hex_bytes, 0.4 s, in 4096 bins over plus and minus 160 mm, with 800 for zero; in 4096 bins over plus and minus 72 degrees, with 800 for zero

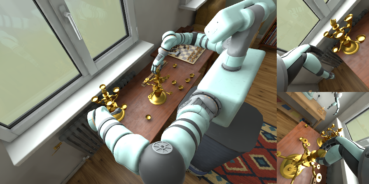R 59 609 635, 0 100 0, -83 0 -56, 25, tips 12 21 104, 20 59 105, 5 58 105. L -250 595 289, 1 100 0, 76 0 -65, 70, tips 12 2 105, 20 -80 105, 5 -80 105. Base. Camera 909, -9 79 61, 99 11 0

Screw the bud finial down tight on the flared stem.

80580180280A8043E6A837D073582D80587081B7FE86E8198008008008008008001FD800800800800800800800800800800800800
